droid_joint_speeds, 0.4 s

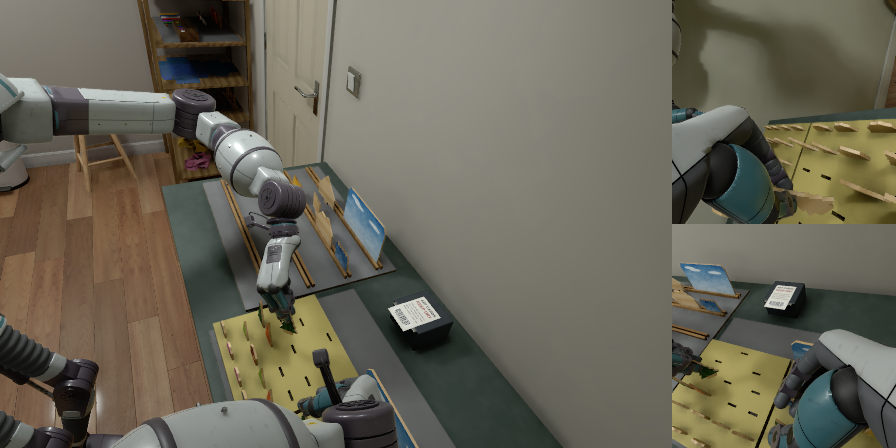R joints 133 49 -132 80 -33 55 172, 747 -278 229, -53 39 -76, 82 45 -34, 19, tips 21 38 153, 30 78 154, 6 78 154. L joints 96 40 -85 100 105 -44 -68, 701 -29 154, 32 -25 -91, 32 94 -14, 0, tips 21 -48 153, 25 -68 155, 9 -55 79. Torso joints 483. Base. Camera 685 -618 881, 13 77 -62, 99 -10 9

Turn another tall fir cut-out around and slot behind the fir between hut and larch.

[0.01, 0.00, 0.00, 0.01, 0.00, 0.00, 0.01, 0.84, 0.000, 0.000, 0.000, 0.000, 0.000, 0.000, 0.000, 0.000, 0.000, -0.03, -0.51, 0.17, -0.66, 0.58, -1.07, -1.30, 1.00, 0.000, 0.000, 0.000, 0.000, 0.000, 0.000, 0.000, 0.000, 0.000, -0.002, 0.000, 0.000, 0.000]
